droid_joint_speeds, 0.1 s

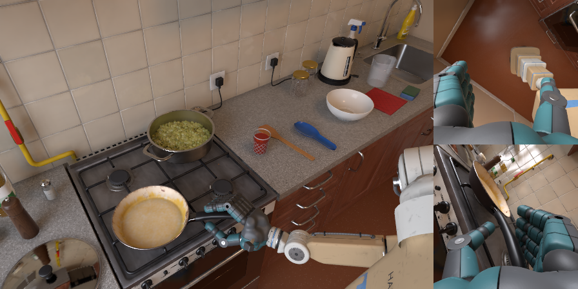R joints -31 15 98 37 21 12, 400 -434 90, 97 -25 -4, -10 -52 85, 48, tips 0 -39 180, 43 35 183, 14 35 183, -14 35 183, -43 35 183. L joints 24 126 131 -47 85 -51, 282 339 493, 0 0 -100, 0 -100 0, 156, tips 0 97 180, 43 -93 183, 14 -93 183, -14 -93 183, -43 -93 183. Torso joints 664. Camera 295 138 913, 13 -73 -67, -98 -18 0

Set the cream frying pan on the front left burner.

[0.00, 0.00, 0.00, 0.00, 0.00, 0.00, 0.75, 0.000, 0.011, 0.000, 0.000, -0.015, 0.000, 0.000, -0.015, 0.000, 0.000, -0.016, 0.000, 0.000, -0.015, 0.000, 0.00, 0.00, 0.00, 0.00, 0.00, 0.00, 0.00, 0.000, 0.000, 0.000, 0.000, 0.000, 0.000, 0.000, 0.000, 0.000, 0.000, 0.000, 0.000, 0.000, 0.000, 0.000, 0.000]
